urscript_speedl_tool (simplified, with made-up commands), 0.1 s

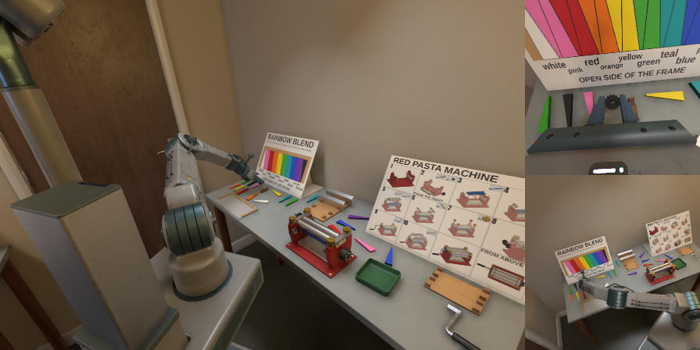R -81 540 1228, 57 72 40, 58 0 -82, 25. Base. Camera 1371, -5 38 92, 99 13 0

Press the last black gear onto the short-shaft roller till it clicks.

speedl(in_tool([0.038, 0.180, -0.210, -0.24, -0.46, -0.35]), a=5)
rq_move(255)
set_base([0.000, 0.000, 0.00])
